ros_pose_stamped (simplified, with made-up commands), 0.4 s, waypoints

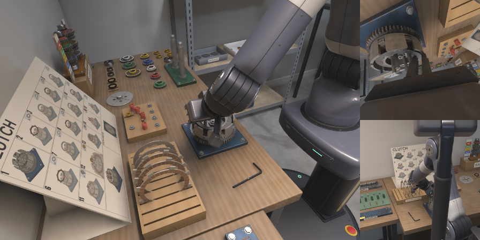R 466 -81 964, 9 -65 -75, 99 1 11, 12. Base. Camera 635 364 1344, -20 -76 -63, -95 31 -8
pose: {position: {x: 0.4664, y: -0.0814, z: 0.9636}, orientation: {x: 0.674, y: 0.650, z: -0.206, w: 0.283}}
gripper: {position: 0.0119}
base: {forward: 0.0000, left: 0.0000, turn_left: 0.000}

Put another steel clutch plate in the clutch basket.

pose: {position: {x: 0.4686, y: -0.0811, z: 0.9615}, orientation: {x: 0.672, y: 0.652, z: -0.216, w: 0.277}}
gripper: {position: 0.0000}
base: {forward: -0.0001, left: 0.0001, turn_left: 0.000}
